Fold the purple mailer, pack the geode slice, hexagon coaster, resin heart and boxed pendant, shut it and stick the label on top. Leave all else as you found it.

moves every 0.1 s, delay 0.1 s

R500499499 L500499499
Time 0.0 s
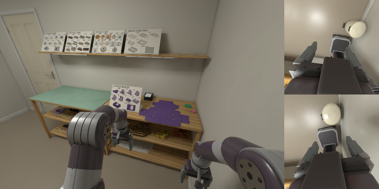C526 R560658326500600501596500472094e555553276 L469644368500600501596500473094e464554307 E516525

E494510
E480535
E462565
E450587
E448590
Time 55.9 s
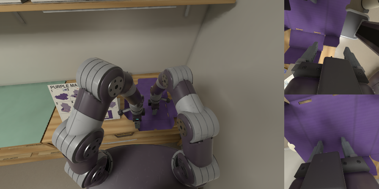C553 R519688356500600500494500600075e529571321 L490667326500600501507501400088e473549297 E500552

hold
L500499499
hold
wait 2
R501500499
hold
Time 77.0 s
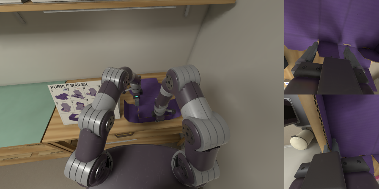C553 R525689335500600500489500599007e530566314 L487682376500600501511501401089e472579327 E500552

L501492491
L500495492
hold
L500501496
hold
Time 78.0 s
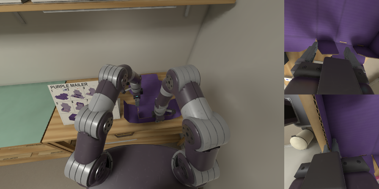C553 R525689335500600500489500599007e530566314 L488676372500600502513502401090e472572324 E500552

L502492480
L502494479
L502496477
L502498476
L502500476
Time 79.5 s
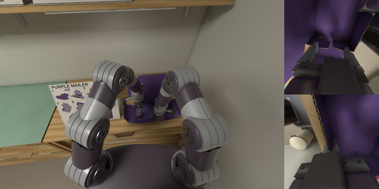C553 R525690336500600501488499599007e530567316 L491673352500600502513502401086e474561314 E500552

hold
R500506500499500500513
R500503500499499500500
R500497502499498500504
R500492502
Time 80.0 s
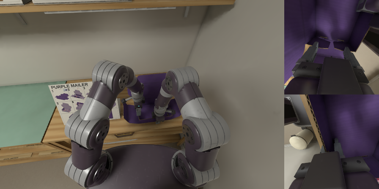C553 R525690335500600500487500599025e530568315 L491673351500600502513502401087e474560313 E500552

R500490501
R500485501500500500500
R500478501 L499510500
R500467502
R501459503499502500500 L499510500497500499496
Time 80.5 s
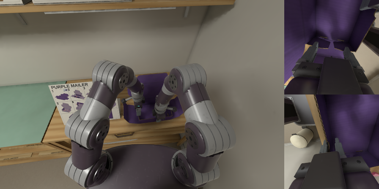C553 R525681336500600500486500599025e532562311 L491673351500600502513502401087e474561313 E500552

R506462506499506501500
R512472509498510501500 L499509500497500500496
R518483512497513502500
R522491515498517503475 L499508500498500499496
R523494516498518503500
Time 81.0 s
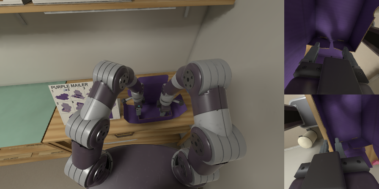C553 R531665340496600498503502600020e538551302 L491673351500600501513501401073e474561313 E500552

R523494515498518503500
R523494515498518503500
R523493515498518502500
R522494515497518502500
R522494515498518503500
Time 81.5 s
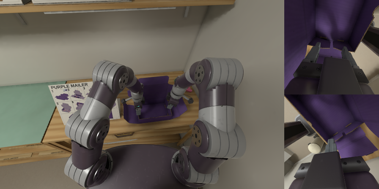C553 R544662347489599497537507593000e547552305 L490674351500600501513501401073e473561313 E500552

R523494515498519503500
R523493515498519502500
R522493516498518502500
R522493516498518503500
R523494515499518503500
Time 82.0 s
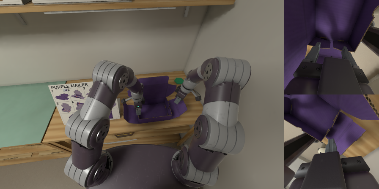C553 R557658356482598498566514574000e555554308 L490674351500600501513501401073e473561313 E500552

R522496514499518503500
R521499512498518503500
R520504508498518502500
R519509505498518502500
R517511503498518503500
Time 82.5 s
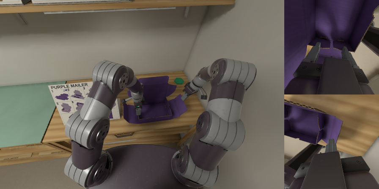C553 R569658361476597502586521547000e563558311 L490674351500600501513501401073e473561313 E500552

R516512503498518503500
R516512502498517502500
R512509502499513502500
R508505502500508501500
R504502501500504500500
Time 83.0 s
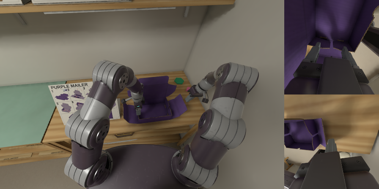C553 R578663363471596506594527519000e571563313 L490674351500600501513501401073e473561313 E500552

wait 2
R498500500500500500500
hold
R498502500500500500510
R494511498498500502500
R488518496496500504515
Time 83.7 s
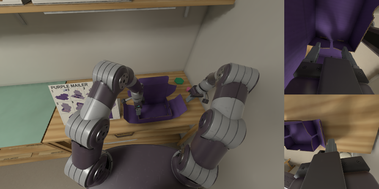C553 R579664363471596507595527517000e572564313 L490674351500600501513501401073e473561313 E500552

R477507496497500503500
R468491497498501502510
R468486497498500502500
R472490497498500502515
R474500498500500506500
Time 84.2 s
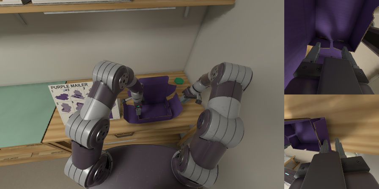C553 R566665361466594502593533515025e567563314 L490674351500600501513501401073e473561313 E500552

R474509499501499510510
R478513499499499507500
R482512498496500502500
R485508498495500500500
R488505499496500499500
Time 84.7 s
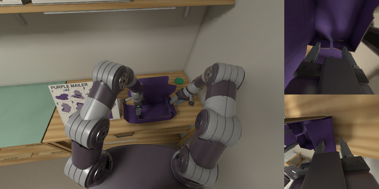C553 R554669359457591499590542514050e564565317 L490674351500600501513501401073e473561313 E500552

R491504499498500499500
R493504500
R492506499499500500500
R489508499498500500500
R488508499
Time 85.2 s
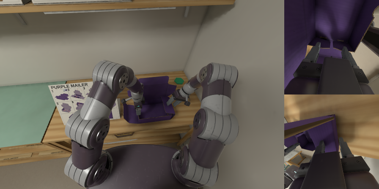C553 R549671359458591495590542513050e561567319 L490674351500600501513501401073e473561313 E500552

R488506499500500499489
R489505499500500497500
R492504499501500493495
R496506499501500488500
R499508500502500484492
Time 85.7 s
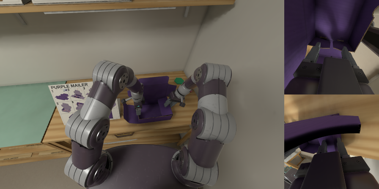C553 R544674358462592495592538512035e557567320 L490674351500600501513501401073e473561313 E500552

R501509500502499483500
R501508500502499484494
R502508501502500484500
R502508501503500485500
R502509503509500490500
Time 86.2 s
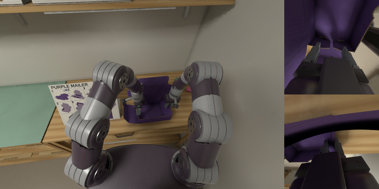C553 R545678358491600499599509513023e548564319 L491674351500600501513501401073e473561313 E500552

R502510505515500496500
R503511505518499499500
R503512506518499500500 L499507500498500500500
R504510506518499499500
R504508506519499499500
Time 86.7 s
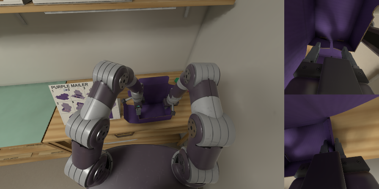C553 R546682360500597525599497513024e546564317 L491674351501600501513500401073e474561314 E500552

R504508505518499499500
R504506505515499498489
R502504504510500501500
R501503502505500505500
R500504501
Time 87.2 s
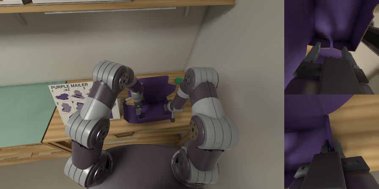C553 R546684362498586551599494514019e547568316 L490674351500600501513501401073e474561313 E500552

R501504501501501498500
hold
hold
hold
hold
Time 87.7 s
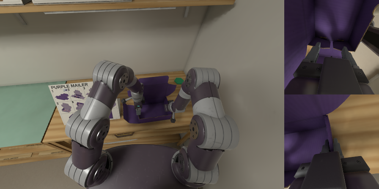C553 R546685362496585553599496514016e548569316 L490674351500600501513501401073e474561314 E500552

hold
hold
hold
hold
R499506501
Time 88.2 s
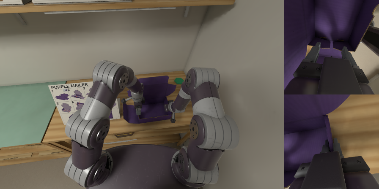C553 R546685362496585553599496514016e548569316 L490674351500600501513501401073e473561313 E500552

R499508501
R499511500
R499512500
R499510500
R499508500500501499506
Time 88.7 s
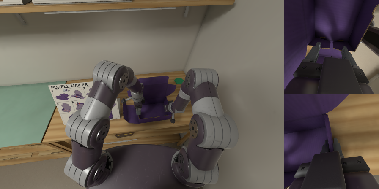C553 R546686363496585553599496514016e548570318 L490674351500600501513501401073e473561314 E500552

hold
hold
hold
hold
hold
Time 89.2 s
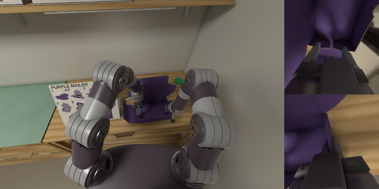C553 R546687363496585552599496514016e548571318 L490674351500600501513501401073e473561314 E500552

R499508501
hold
R499508501
R499509501
hold
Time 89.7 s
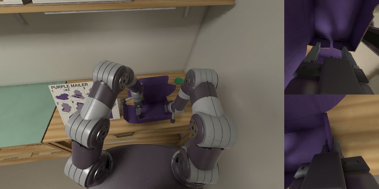C553 R547687363496585552599496513016e548571318 L490674351500600501513501401073e473561314 E500552

hold
hold
hold
R498509501502500499510
hold
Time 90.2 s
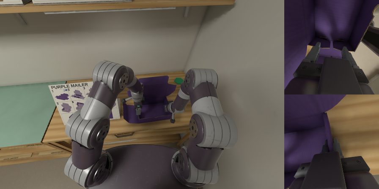C553 R547687363496585552599496513015e548571318 L490674352500600501513501401073e473561314 E500552

R497508501
R497506501
hold
R498504501502501499492
R499502501
